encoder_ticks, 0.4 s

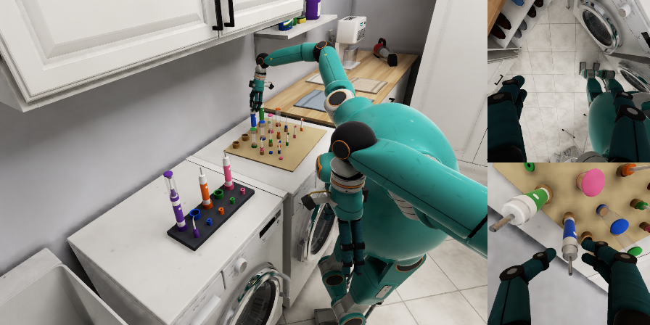R joints 73 122 -86 76 -50 65 44, 320 -704 157, 27 4 -96, -19 98 -1, 38, tips 0 -28 145, 12 27 147, -12 27 146. L joints 70 112 -20 136 -49 100 -34, 246 312 277, 0 1 -100, 0 -100 -1, 126, tips 0 75 145, 12 -74 147, -12 -74 147. Torso joints 465. Base. Camera 446 726 772, -3 -83 -55, -99 8 -7
2874,3430,1073,2916,1479,2783,2545,38,0,-28,145,12,27,147,-12,27,146,2843,3322,1819,3593,1485,3185,1659,126,0,75,145,12,-74,147,-12,-74,147,465,0,0,2048

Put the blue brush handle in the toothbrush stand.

2863,3423,1050,2923,1494,2748,2533,38,0,-28,145,12,27,147,-12,28,146,2843,3321,1819,3593,1485,3185,1659,126,0,75,145,12,-74,147,-12,-74,147,465,0,0,2048
